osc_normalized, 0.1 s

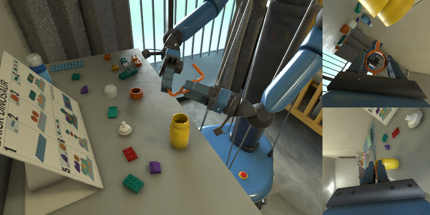R 466 -51 155, 67 67 -32, 0 -43 -90, 12. L 421 4 155, 46 -87 15, 42 36 83, 61. Base. Camera 811 382 533, -46 -61 -64, -79 61 -2

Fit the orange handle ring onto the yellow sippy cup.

[0.000, 0.000, 0.000, 0.000, 0.000, 0.000, 0.15, 0.000, 0.000, 0.000, 0.000, 0.000, 0.000, -0.23, 0.000, 0.000, 0.000]
